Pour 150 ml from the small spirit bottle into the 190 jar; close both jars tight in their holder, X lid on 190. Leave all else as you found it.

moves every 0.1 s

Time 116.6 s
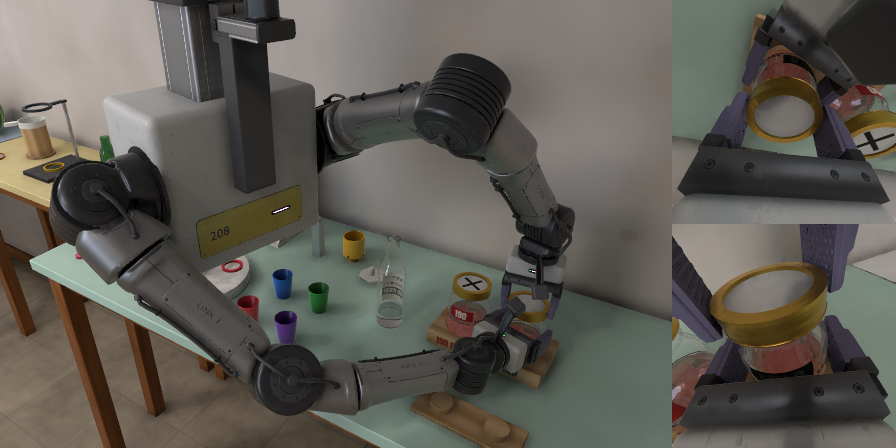C529 R593666453573509567568500426082e482646399 L591654452501600500410501543072e543549422

hold
hold
hold
hold
hold
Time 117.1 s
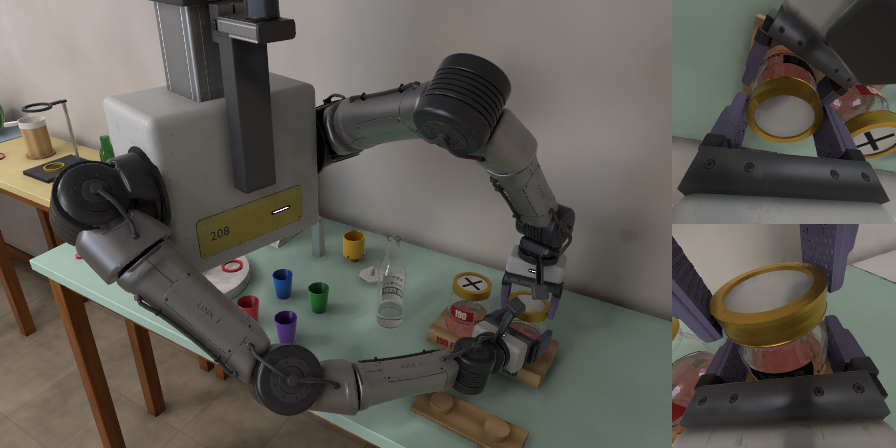C529 R593666453573509567568500426082e482646399 L591654452501600500410501543072e543549422

hold
hold
hold
hold
hold
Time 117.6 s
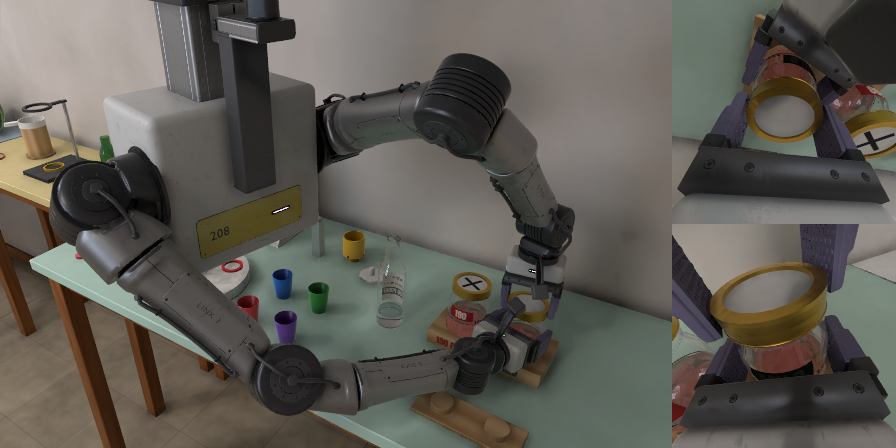C529 R593666453573509567568500426082e482646399 L591654452501600499410501543072e543549422

hold
hold
hold
hold
hold
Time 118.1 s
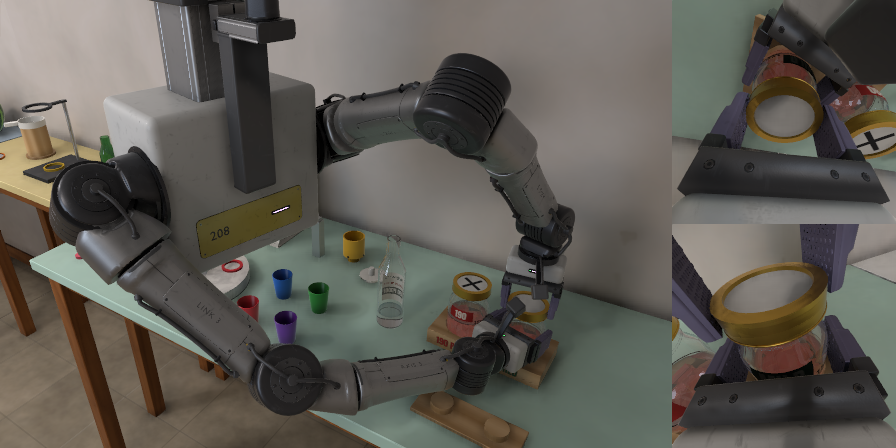C529 R593666453573509567568500426082e482646399 L591654452501600499410501543072e543549422

hold
hold
hold
R499500500499496500512 L500500500501504500514
hold
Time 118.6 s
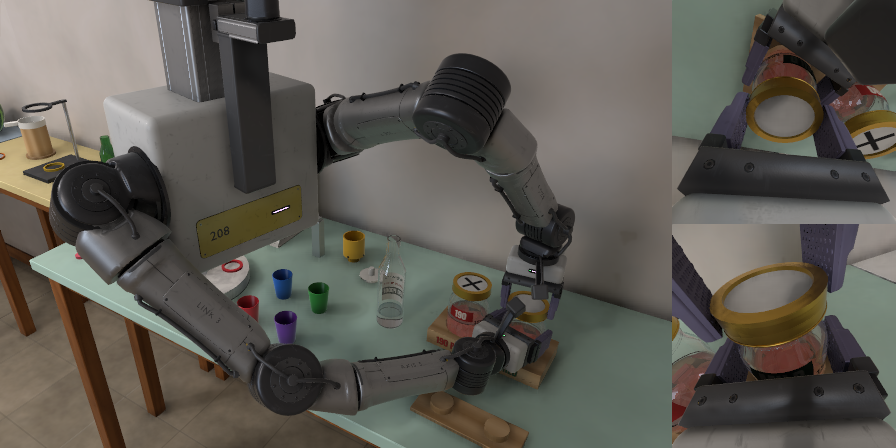C529 R593666453573509567568500426082e482646399 L591654452501600500410501543072e543549422

hold
hold
hold
hold
R498500499 L500497500
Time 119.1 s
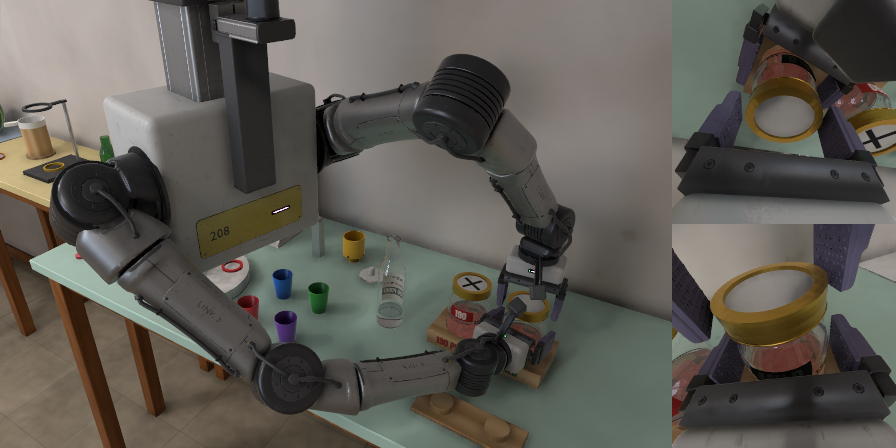C529 R593666453571510569570499428094e483645399 L591654452501600500411500546086e543549422

R489498490 L500484500499500498500
R479495478 L503468500498498496500
R470494468498500503500 L511456503496494491500
R468492468495500505500 L520453507495492486500
R472489473491500508500 L525459510495492485500e492472514
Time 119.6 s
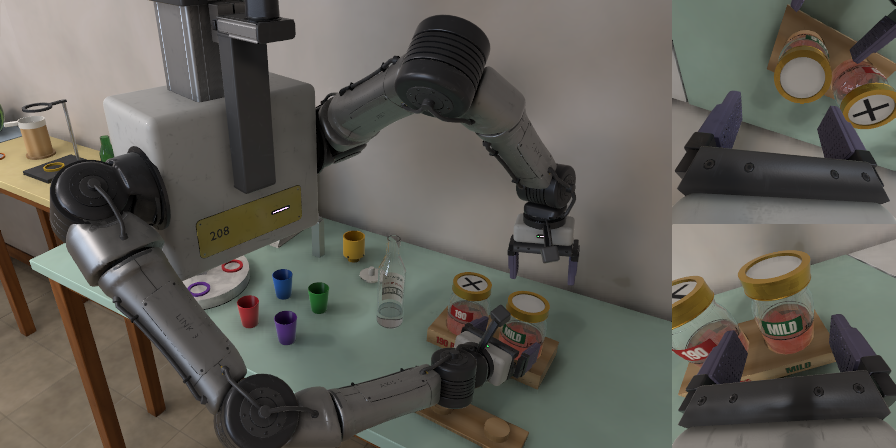C529 R580663441571517569570499428094e475643379 L597635454516599495409517538086e536538425

R478486479489499511500 L526468511495493487500
R482483481487499512500 L526473511495493488500
R483481483487500512500 L523477509496494490500
R484479483486500513500 L518480507496496492500
R485478484486500513500 L514483506497497493500
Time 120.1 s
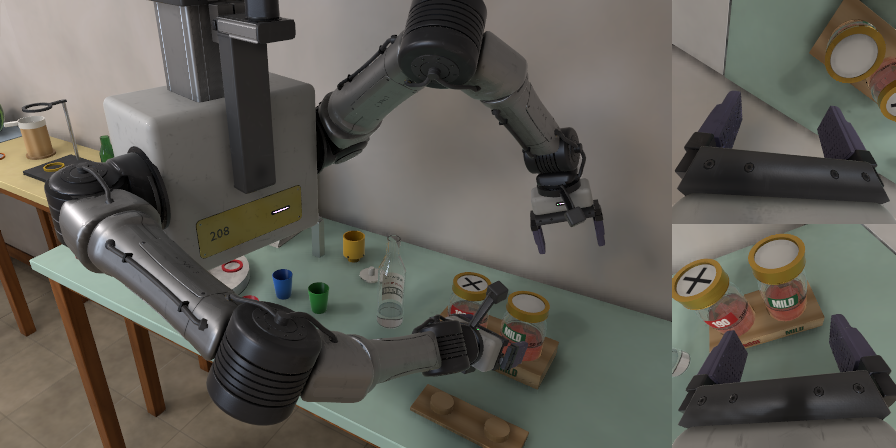C529 R570654431564547561570498429094e484599358 L608623459535593490411536527086e537529431

R486479484487500512500 L509489504
R487483486489500511500 L503496501499499498500
R491489491493499507500 L500500500
hold
hold
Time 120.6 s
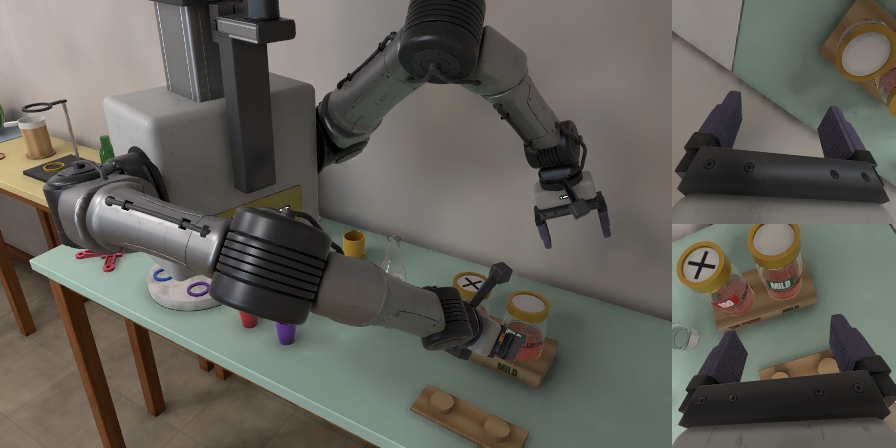C529 R566648426557561555571498429094e487571361 L610621459538592489412539525086e537528432

hold
hold
hold
hold
hold
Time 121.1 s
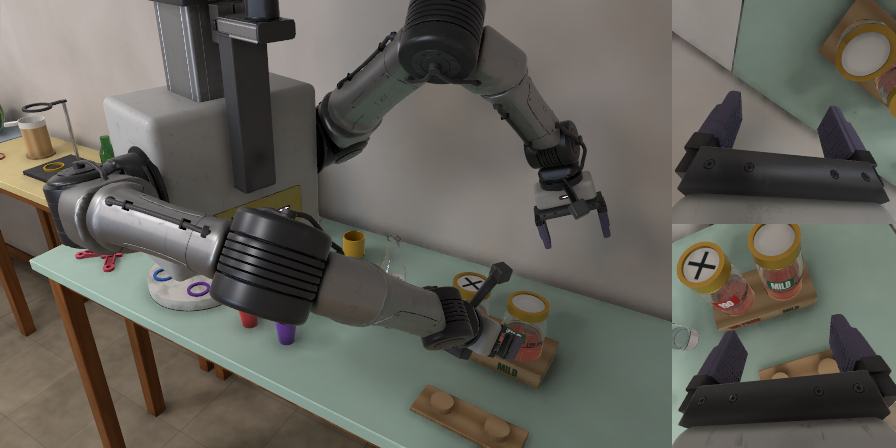C529 R566648426557561555571497430094e487571361 L610621459538592489412539525086e537528432

hold
hold
hold
hold
hold
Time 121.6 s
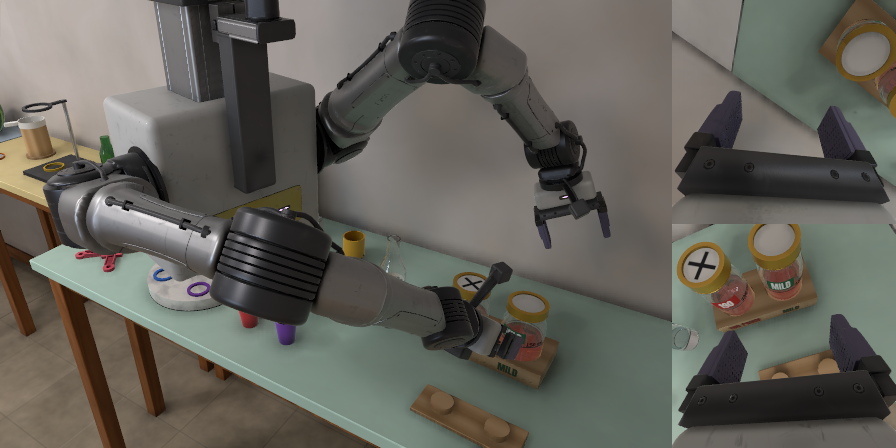C529 R566648426557561555571497430094e487571361 L610621459538592489412539525086e537528432

hold
hold
hold
hold
hold
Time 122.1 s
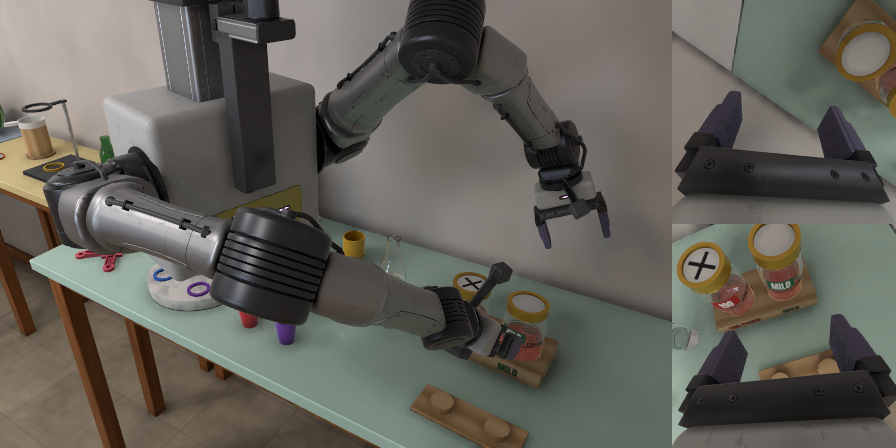C529 R566648426557561555571497430094e487571361 L610621459538592489412539525086e537528432

hold
hold
hold
hold
hold
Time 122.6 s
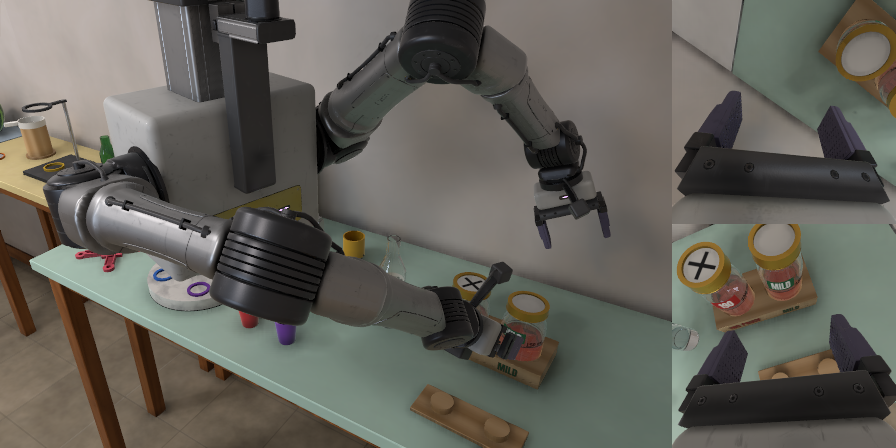C529 R566648426557561555571497430094e487571361 L610621459538592489412539525086e537528432

hold
hold
hold
hold
hold
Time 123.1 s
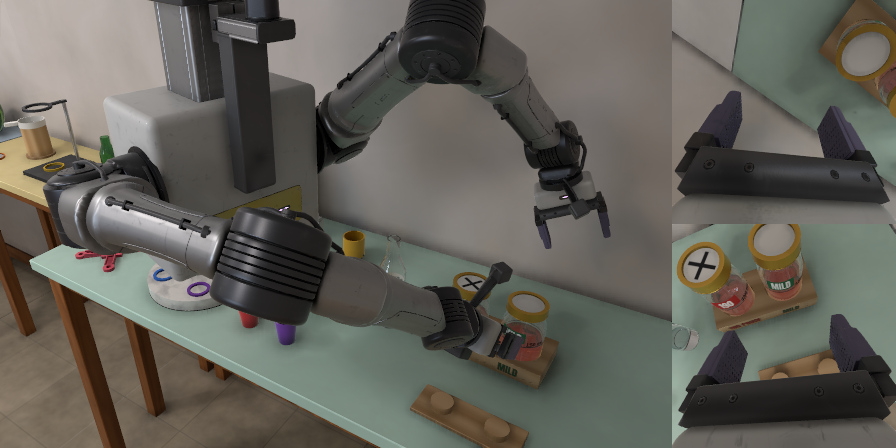C529 R566648426557561555571497430094e487571361 L610621459538592489412539525086e537528432

hold
hold
hold
hold
hold
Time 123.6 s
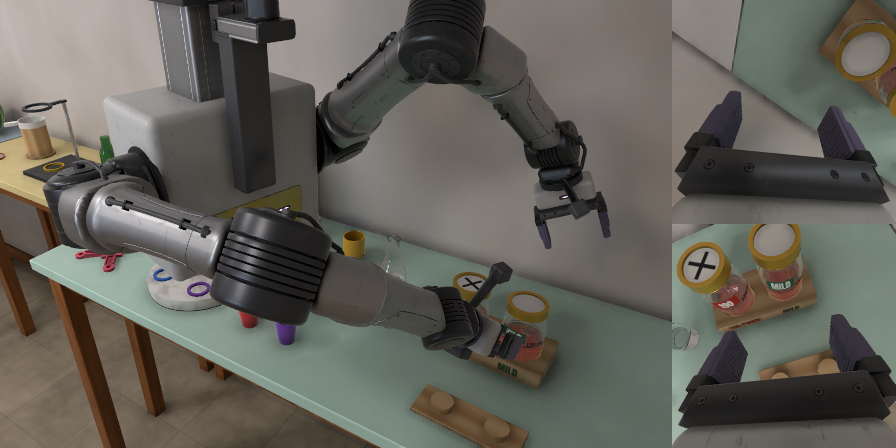C529 R566648426557561555571497430094e487571361 L610621459538592489412539525086e537528432

hold
hold
hold
hold
hold
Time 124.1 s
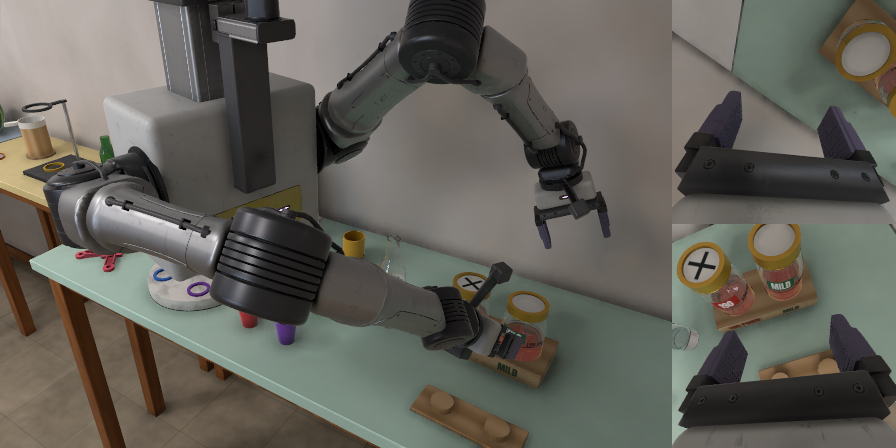C529 R566648426557561555571497430094e487571361 L610621459538592489412539525086e537528432

hold
hold
hold
hold
hold
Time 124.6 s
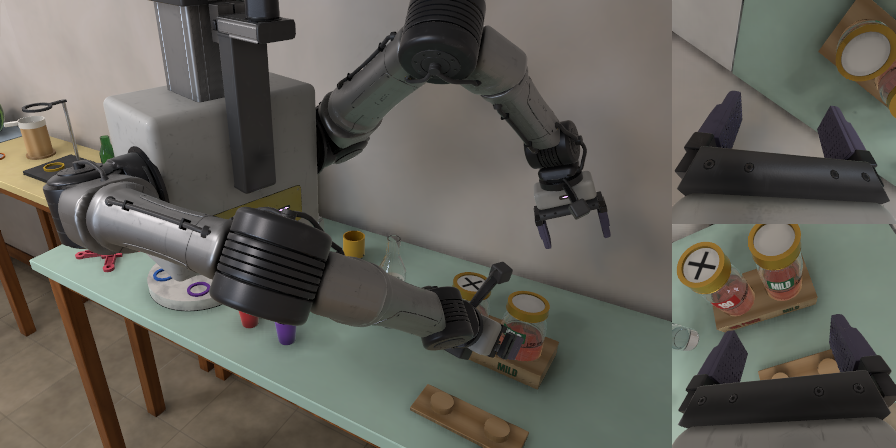C529 R566648426557561555571497430094e487571361 L610621459538592489412539525086e537528432

hold
hold
hold
hold
hold
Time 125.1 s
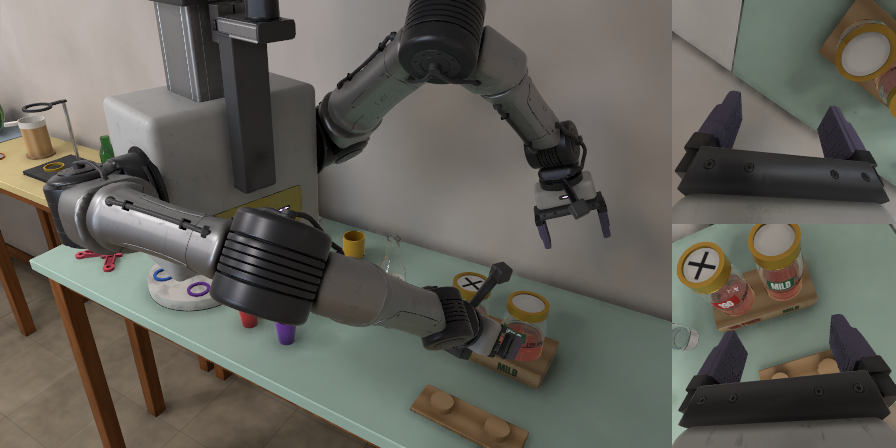C529 R566648426557561555571497430094e487571361 L610621459538592489412539525086e537528432

hold
hold
hold
hold
hold
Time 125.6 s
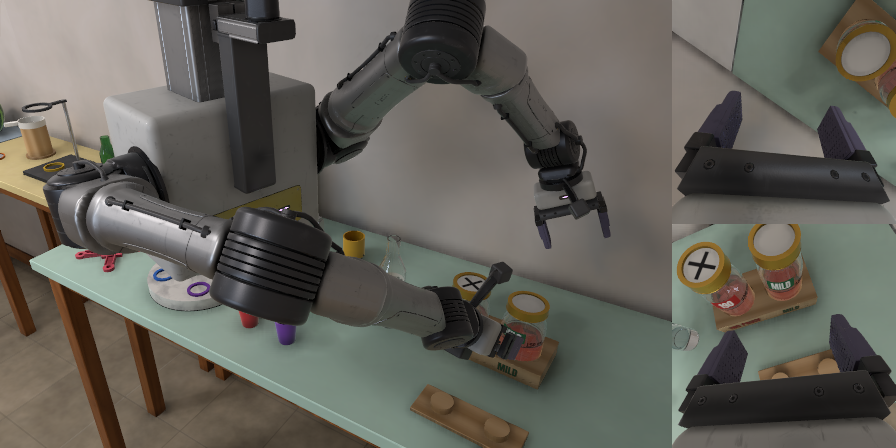C529 R566648426557561555571497430094e487571361 L610621459538592489412539525086e537528432

hold
hold
hold
hold
hold
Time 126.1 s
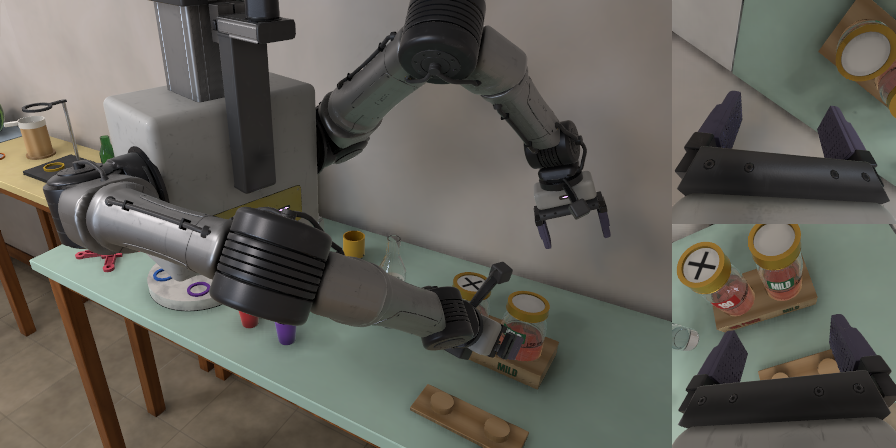C529 R566648426557561555571497430094e487571361 L610621459538592489412539525086e537528432

hold
hold
hold
hold
hold
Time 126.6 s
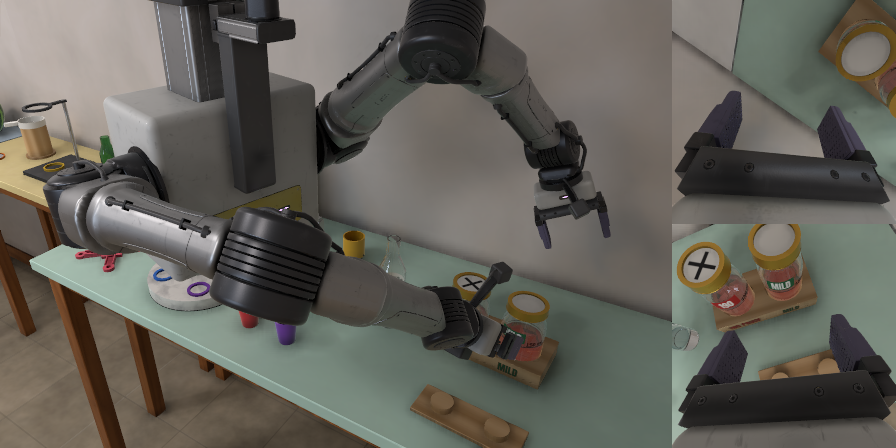C529 R566648426557561555571497430094e487571361 L610621459538592489412539525086e537528432

hold
hold
hold
hold
hold
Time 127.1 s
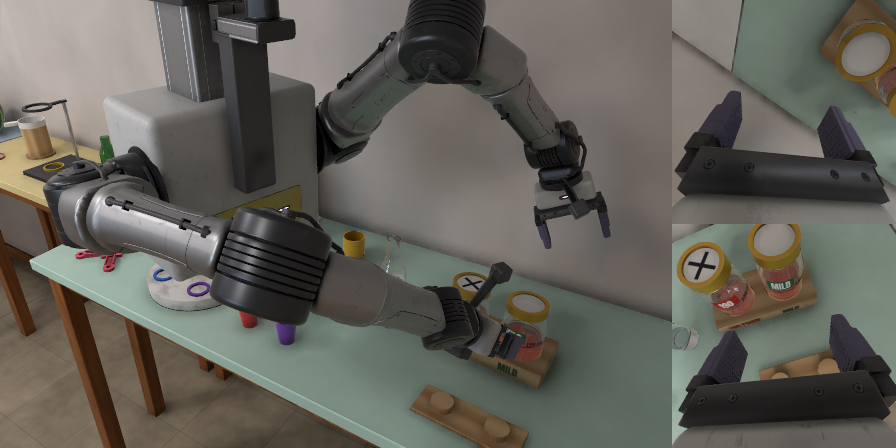C529 R566648426557561555571497430094e487571361 L610621459538592489412539525086e537528432

hold
hold
hold
hold
hold
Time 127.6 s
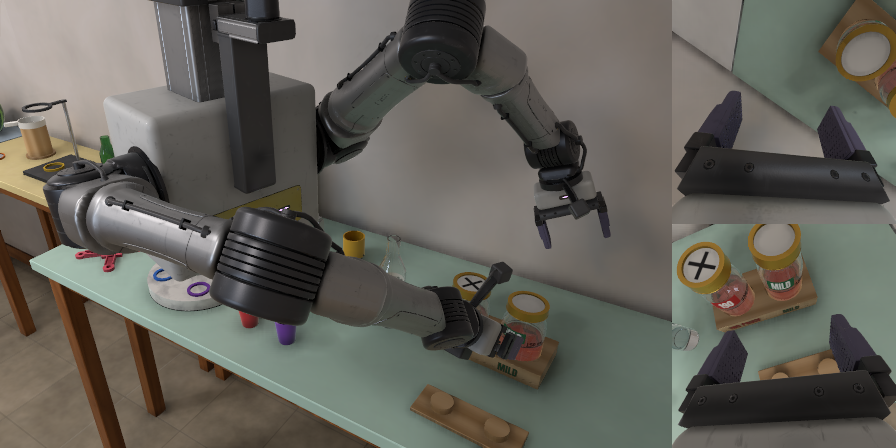C529 R566648426557561555571497430094e487571361 L610621459538592489412539525086e537528432

hold
hold
hold
hold
hold
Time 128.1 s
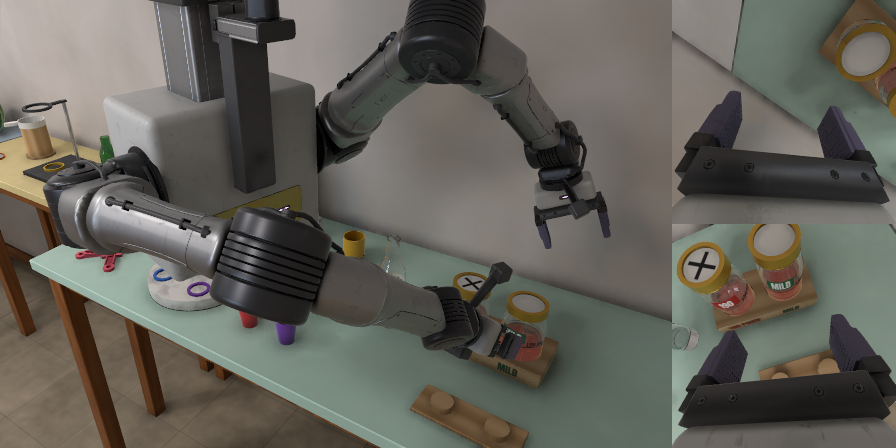C529 R566648426557561555571497430094e487571361 L610621459538592489412539525086e537528432

hold
hold
hold
hold
hold
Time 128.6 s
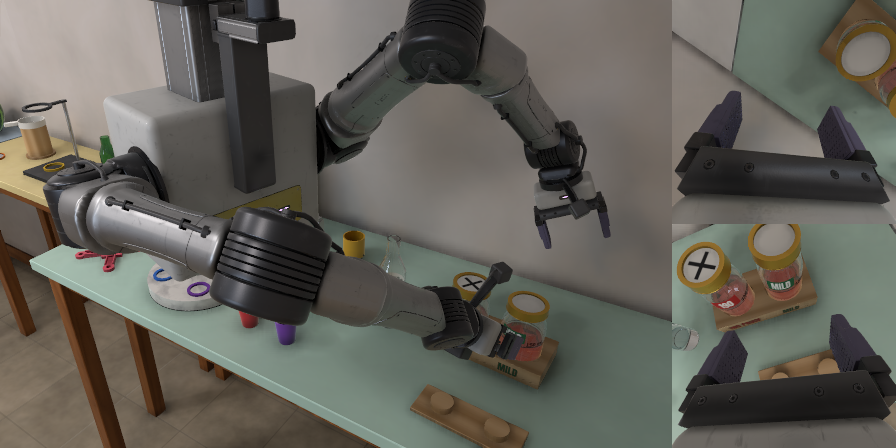C529 R566648426557561555571497430094e487571361 L610621459538592489412539525086e537528432

hold
hold
hold
hold
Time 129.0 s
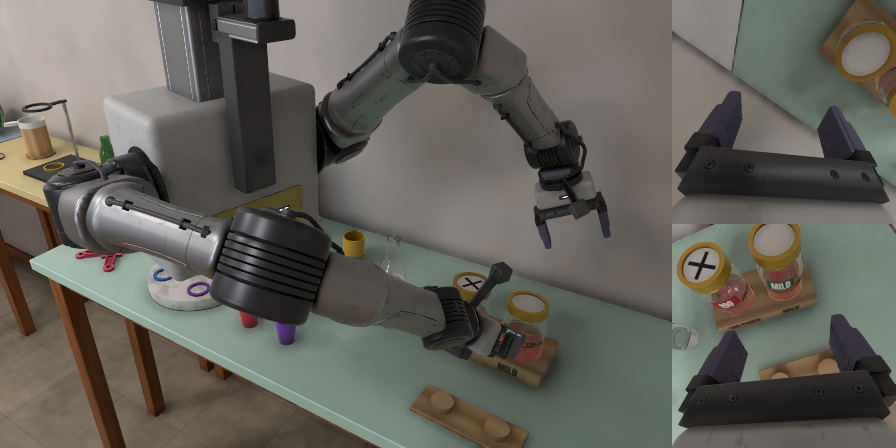C529 R566648426557561555571497430094e487571361 L610621459538592489412539525086e537528432

hold
hold
hold
hold
hold
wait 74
done
